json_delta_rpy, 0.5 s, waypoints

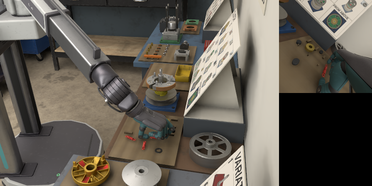R 609 -587 9, 5 -1 -100, 99 -10 5, 29, tips 16 15 107, 16 80 107, 6 36 87, -9 31 78, -18 32 70. Base. Camera 573 -1399 660, -2 87 -50, 100 0 -4

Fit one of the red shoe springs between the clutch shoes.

{"arm": {"position": {"x": 0.0, "y": 0.1, "z": -1.0}, "rotation": {"roll": 0.0, "pitch": -0.1, "yaw": 0.0}, "grip": 0.17, "thumb": {"thumb_x": 0.8, "thumb_y": 8.8, "thumb_z": -3.6}, "index": {"index_x": 0.9, "index_y": -9.0, "index_z": -1.7}, "middle": {"middle_x": -0.3, "middle_y": 0.1, "middle_z": -0.1}, "ring": {"ring_x": 0.2, "ring_y": 0.3, "ring_z": -1.4}, "little": {"little_x": 0.2, "little_y": 0.2, "little_z": 0.1}}}
